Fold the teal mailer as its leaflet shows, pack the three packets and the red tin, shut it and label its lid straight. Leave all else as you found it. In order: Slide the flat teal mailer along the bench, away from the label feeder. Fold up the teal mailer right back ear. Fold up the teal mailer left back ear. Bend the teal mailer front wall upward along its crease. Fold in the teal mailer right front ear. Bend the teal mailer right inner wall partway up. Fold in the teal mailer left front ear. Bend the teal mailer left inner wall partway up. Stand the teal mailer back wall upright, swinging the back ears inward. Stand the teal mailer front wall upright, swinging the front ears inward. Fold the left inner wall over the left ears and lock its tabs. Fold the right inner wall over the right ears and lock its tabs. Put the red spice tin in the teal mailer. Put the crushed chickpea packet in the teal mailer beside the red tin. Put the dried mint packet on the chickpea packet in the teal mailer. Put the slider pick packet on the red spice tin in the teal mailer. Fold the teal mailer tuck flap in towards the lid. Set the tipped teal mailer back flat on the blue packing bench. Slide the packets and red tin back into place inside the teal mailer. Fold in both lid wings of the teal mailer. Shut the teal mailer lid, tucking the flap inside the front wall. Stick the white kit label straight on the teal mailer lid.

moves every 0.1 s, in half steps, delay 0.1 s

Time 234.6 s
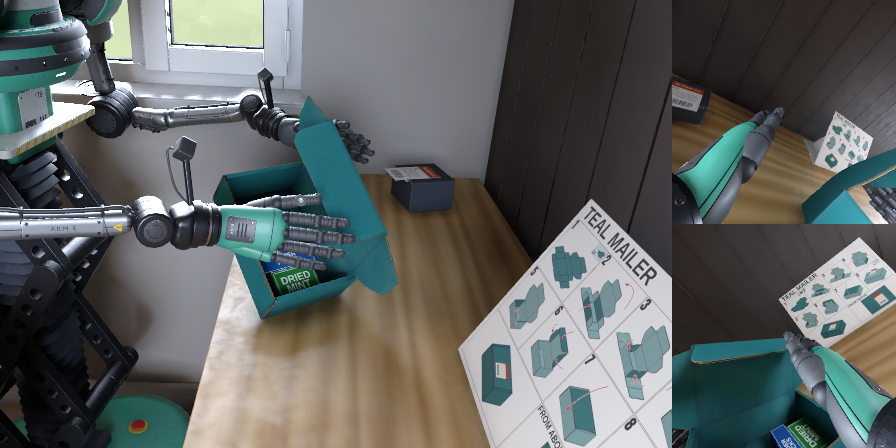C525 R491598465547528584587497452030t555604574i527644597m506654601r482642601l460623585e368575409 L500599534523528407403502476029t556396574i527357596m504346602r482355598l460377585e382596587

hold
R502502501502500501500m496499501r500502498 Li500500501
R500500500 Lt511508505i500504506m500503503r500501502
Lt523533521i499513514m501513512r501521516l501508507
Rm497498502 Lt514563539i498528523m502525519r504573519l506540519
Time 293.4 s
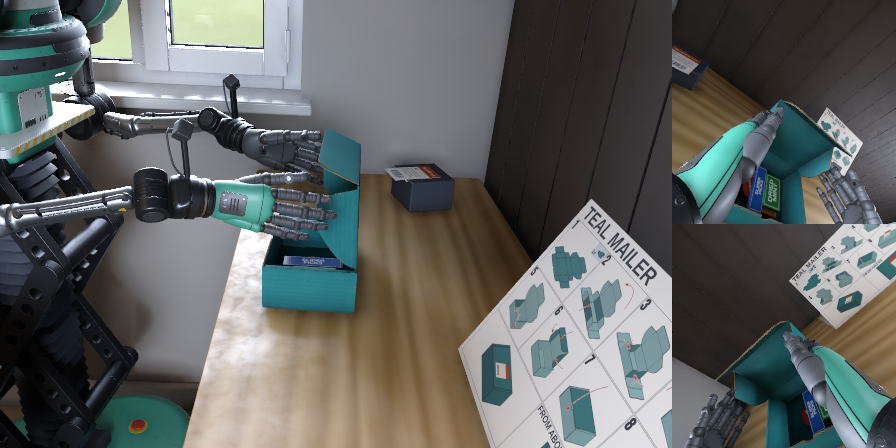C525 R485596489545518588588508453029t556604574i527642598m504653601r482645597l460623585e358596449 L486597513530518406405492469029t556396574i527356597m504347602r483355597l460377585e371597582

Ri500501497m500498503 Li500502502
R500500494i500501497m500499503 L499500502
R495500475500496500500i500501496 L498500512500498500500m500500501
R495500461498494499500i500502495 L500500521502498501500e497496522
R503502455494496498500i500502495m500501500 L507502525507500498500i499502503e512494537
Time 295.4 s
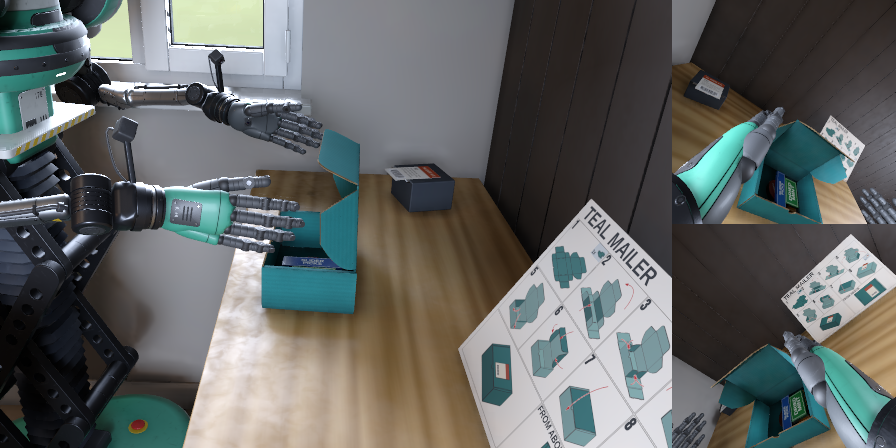C525 R472590463542521588590505456029t556604574i527644597m504653602r482645597l460623585e345586425 L476591536530521407405495468029t556396574i527356596m504347602r483355597l460377585e361587605

hold
L498500501
R500498500
hold
hold
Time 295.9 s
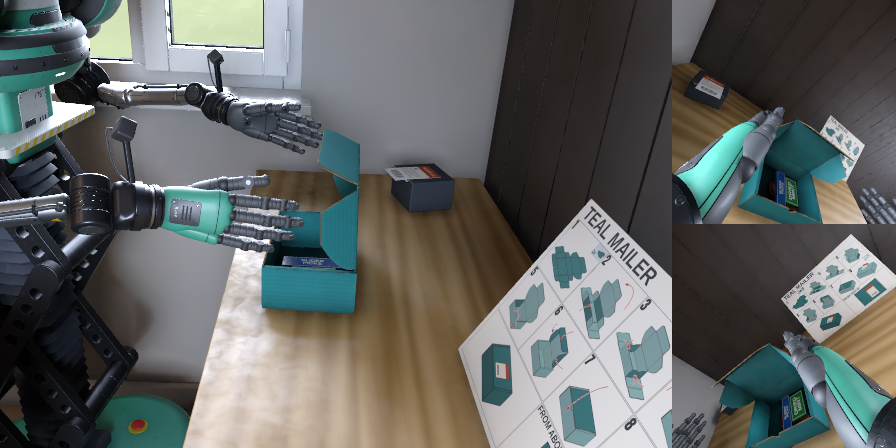C525 R472590463542521588590505456029t556604574i527644597m504653601r482645597l460623585e345586425 L476591536530521407405495468029t556396574i527356596m504347602r483355597l460377585e360587605

hold
Le495506488
Le488514465
R500500500 Le481520446
Le482522436
Le482520430
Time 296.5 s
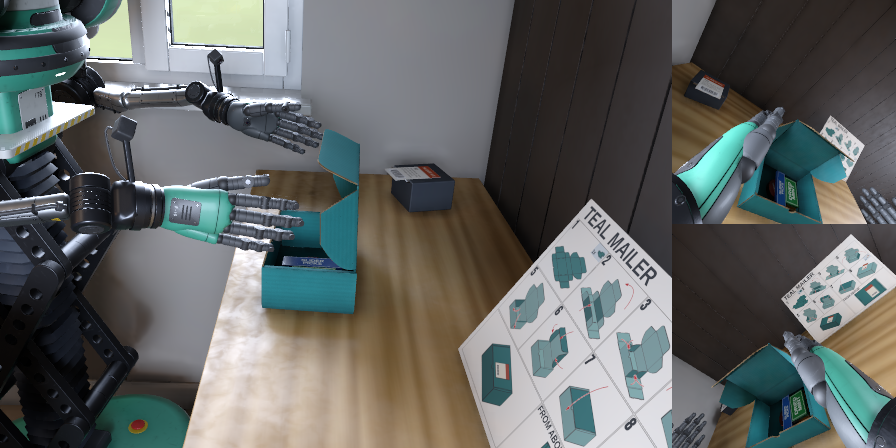C525 R472590463542521588590505456029t556604574i527644597m504653601r482645597l460623585e345586425 L476590536530521407405495468029t556396574i527356596m504347602r483355597l460377585e358589599

Le487516433
hold
hold
hold
hold
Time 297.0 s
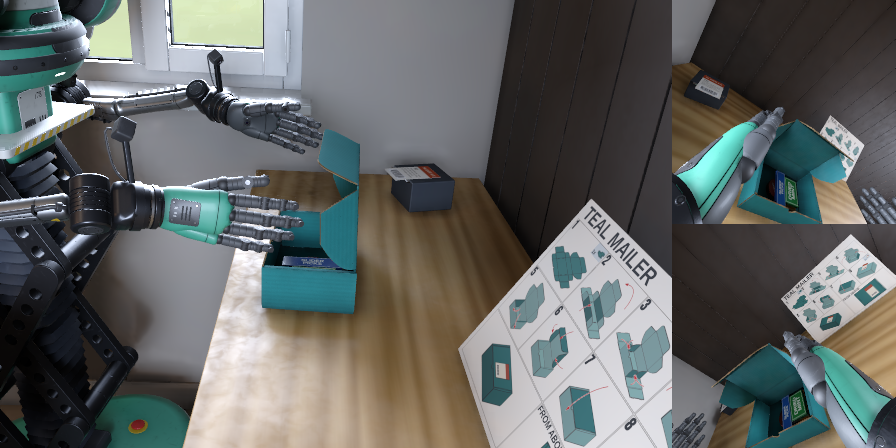C525 R472590463542521588590505456029t556604574i527644597m504653601r482645597l460623585e345586425 L476591536530521407405495468029t556396574i527356596m504347602r483355597l460377585e356592587

Lt507505503i500503504m500501501
Lt522527517i498512513m500510509r500504505l500501501
Lt518557536i496527523m500522517r502515513l503504505
Lt489583546i495529521m500537519r504526519l507510511
Lt443592535m500536514r504525517l510515515
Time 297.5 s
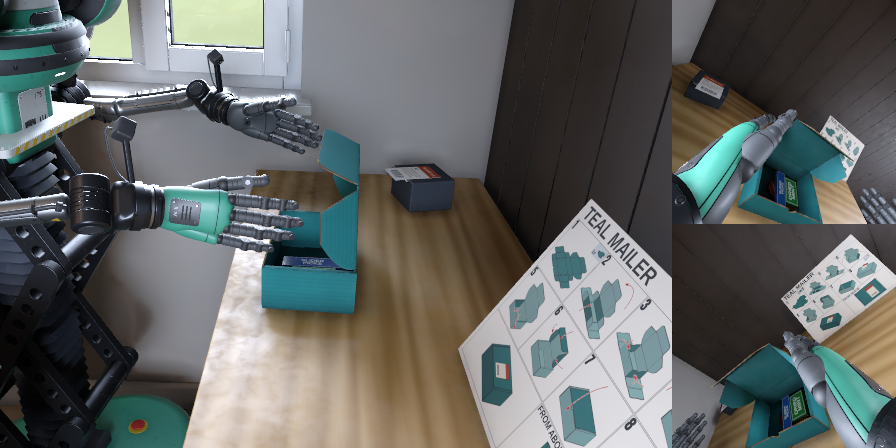C525 R472590463542521588590505456029t556604574i527644597m504653601r482645597l460623585e345586425 L476591536530521407405495468041t575418589i525368609m504357611r483359602l461378586e356592588

Lt446565517i498515507r503523512l508512511
Lt460536501m500511502r501515506l504506505
Ll502503503
Lt493505498l502503502
hold
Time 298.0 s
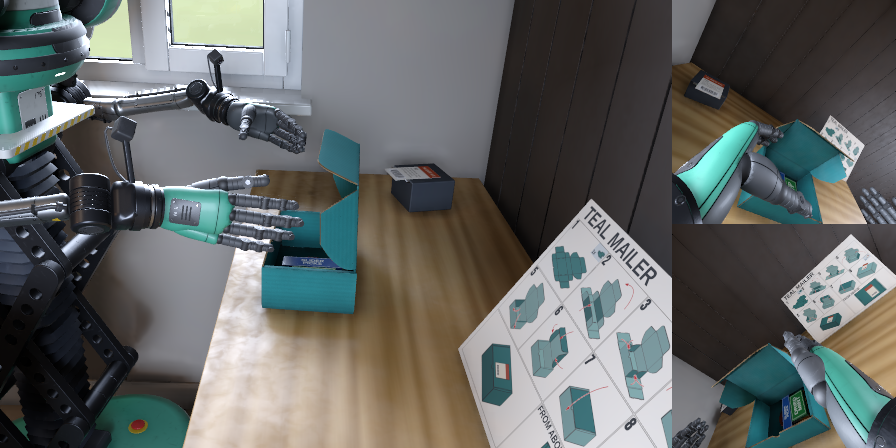C525 R472590463542521588590505456029t556604574i527644597m504653601r482645597l460623585e345586425 L476591536530521407405495468096t518511624i521394624m504393625r487392621l470393601e356592588

Rt507496503i499497504m500499502 Ll501501501
Rt522473517i497487514m500490510r501496504l501499501
Rt518443535i496477520m500474518r502487512l503496505
Rt489417546i495469522m500465520r504472520l506492509
Rt443408534i497478514m500468514r504475517l509485514
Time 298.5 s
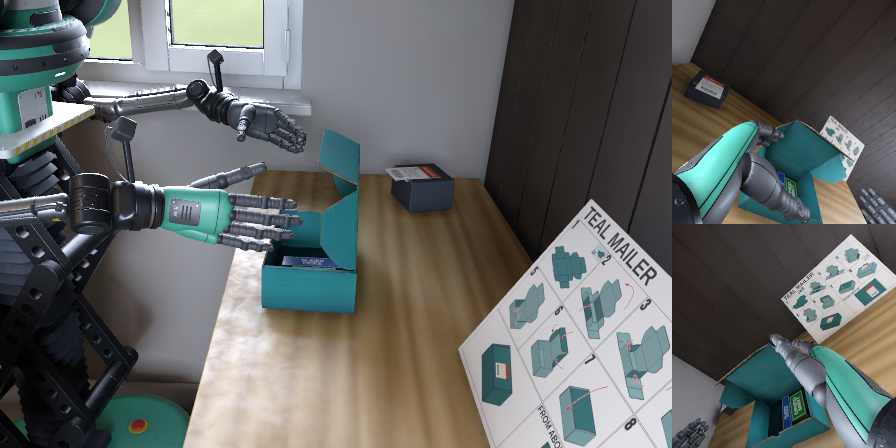C525 R472590463542521588590505456041t575581590i524632609m504643612r483640602l461622586e345586425 L476591536530521407405495468096t515512623i521394624m504394625r487393621l472396602e356592588

Rt447436517i498484508m500479507r503478512l508488511
Rt460464501m500487502r501486506
Rm500494500l502496503
Rt492495498r500496501l502497502
hold
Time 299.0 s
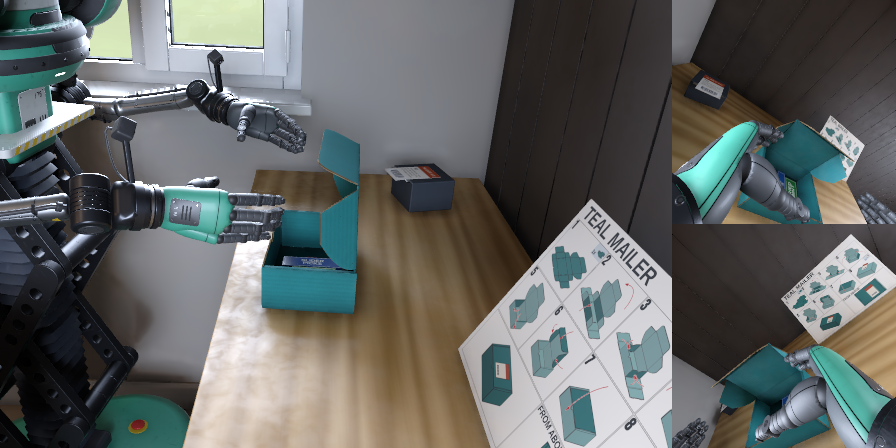C525 R472590463542521588590505456096t519489624i521606624m504607625r487608622l471605602e345586425 L476591536530521407405495468096t515512623i521394624m504394625r487393621l472396602e356592588

hold
hold
hold
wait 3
R513498498490492491500t500506501i500498500m500498500r500498500l500498501 L515498500510508488500t500494501i500505501m500502500r500502500l500501501
R526496496479486479500t500510501i500493501m500492500r500493500l500494503 L527494500518514476500t500489501i500509501m500507500r500508500l500505503e546500548
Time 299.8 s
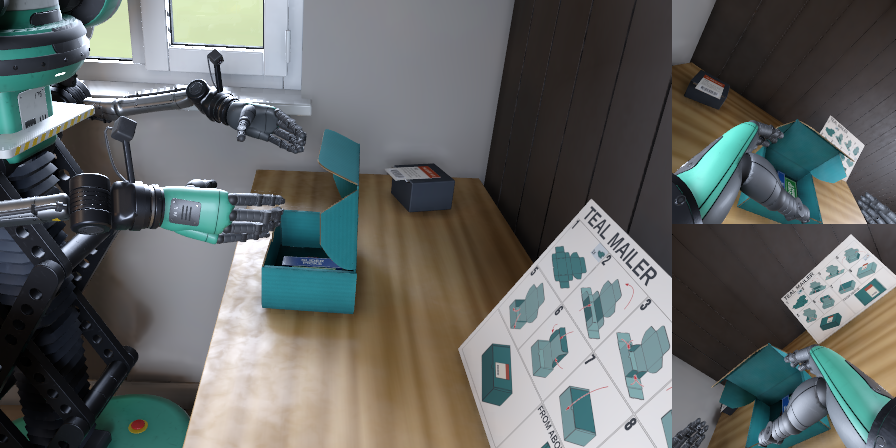C525 R472590463542521588590504456096t515488623i521606624m504606625r487607622l473603603e345586425 L476591536530521407405496468096t515512623i521394624m504394625r487393621l472396602e356592588

R533494493474482475500t500510501i500491501m500488500r500488500 L535494502521518471500t500490501m500512500r500513500l500509505e558496557
R533494493474482475500t500508501i500492501m500488500r500489500l499495502 L537494503521518473500t500492501i500506500m500512500r500511500l500508504e559492554
R533494493474482475500i500494500m500495500r500495500 L535494502523518474500i500505500m500505500r500505500l500503502
R531494495474482475500t500504500i500498500m499500500r500497500 L533492502523516472500t500496500i500502500m499500500r500502500l500502501
R531494495474482475500t500508500i500497500m499500500 L531492501521516471500t500491500i500504501m499500500
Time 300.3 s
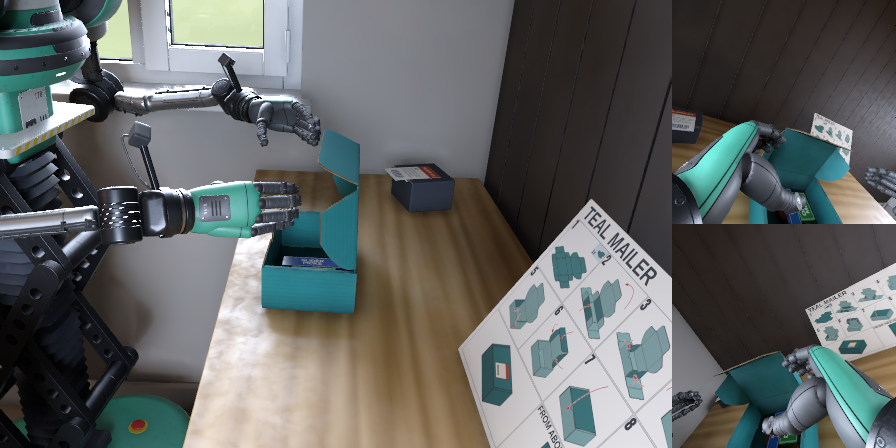C525 R480589462533533588593476474078t515500625i521594625m504594625r487594622l473591608e356587423 L484590536522534408404524486078t515500625i521406625m504406625r487406621l472405607e370591601

R531494495475484473500t500501500i500499500m500499500 L534492500521518471500t500498500m500502500
R531494495475484473500t500498500i500498500m500498500 L534494500521518473500t499502500i500501500
R531494495474482475500 L533494502523518472500
R531492495474482475500t500498500m500499500 L533494502523516472500t500503500
R531492495476482476500 L534492500521516471500t500501500
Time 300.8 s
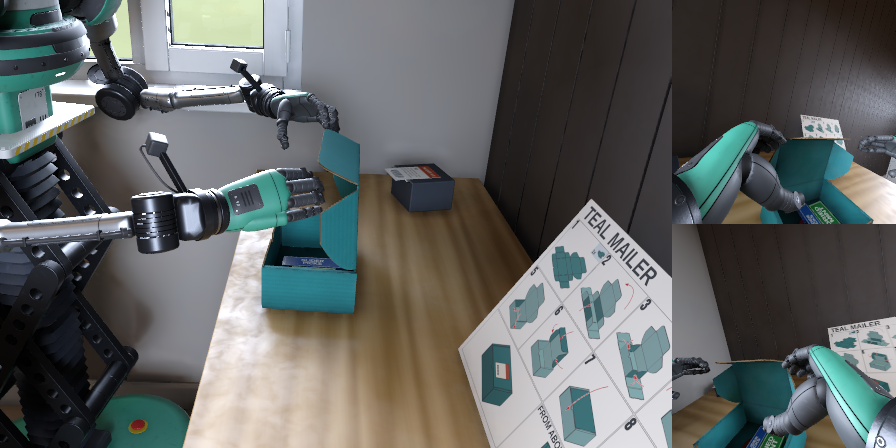C525 R488588461528546584587451497076t515502624i521592625m504593625r487593622l473591609e369588426 L493588536518546413413549508076t515498624i521408625m504408625r487407621l472406607e383590604

R531494495476482476500 L532494499521518473500
R531494493474482475500 L532494499523518474500
R531494495474484475500 L533494502523516472500
R531494495474484475500 L533492502521516471500
R530494497474482475500 L531494501521518471500
